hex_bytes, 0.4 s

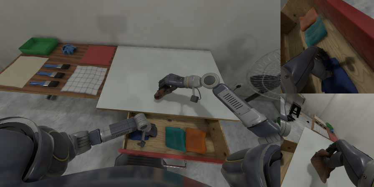R 132 500 353, -34 93 16, -84 -37 39, 3, tips 19 40 123, 22 59 126, 4 58 126, -12 53 122, -27 54 109. L 49 772 156, -30 95 3, -95 -30 8, 46, tips 15 -16 124, 21 -77 125, 4 -77 125, -13 -78 122, -27 -79 110. Base. Head 5 57. Camera 1432, 0 84 54, 100 0 0

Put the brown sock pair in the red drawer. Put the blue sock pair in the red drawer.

800800800800800800FFF80080080080080080080080080080080080080080080080087768B8DB801803850800800800800800800800800800800800800800800800800800800800800
